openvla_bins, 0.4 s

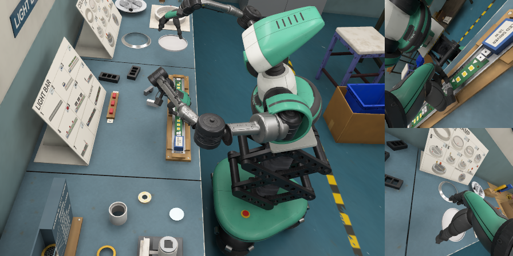R -107 -464 1794, -11 71 69, -87 -41 28, 96, tips 15 -12 123, 21 106 124, 4 106 125, -13 107 122, -28 104 102. L -56 -53 1557, -14 58 80, -99 -16 -6, 4, tips 18 -32 107, 18 -59 108, 7 -44 63, -10 -43 56, -22 -42 51. Base. Camera 1852, 12 -71 -69

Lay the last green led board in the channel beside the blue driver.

128 128 128 128 128 128 255 128 128 128 128 128 128 128 128 128 128 128 128 128 128 128 128 130 130 122 128 127 0 128 139 134 126 118 135 128 128 128 128 128 128 128 128 128 128 128 128
